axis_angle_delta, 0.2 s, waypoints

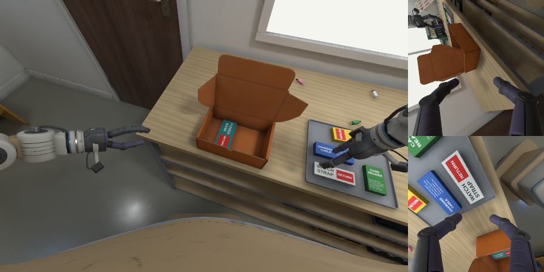R 308 -375 923, 15 11 -98, -62 78 0, 52, tips 0 -35 146, 0 34 146. L 367 191 936, 36 -83 -43, 1 47 -88, 65, tips 0 41 146, 0 -40 147. Base. Head 0 58. Camera 86 0 1402, 52 0 -85, 0 -100 0

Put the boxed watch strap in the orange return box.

right position: -0.8 -2.4 -0.4; rotation: 0.00 0.00 1.00 12.5; gripper: 5.3; thumb: 0.0 0.0 0.0; index: 0.0 0.1 0.0
left position: 0.0 0.0 0.0; rotation: -0.77 0.59 0.24 0.1; gripper: 6.5; thumb: 0.0 0.0 0.0; index: 0.0 0.0 0.0
base: 0.0 0.0 0.0
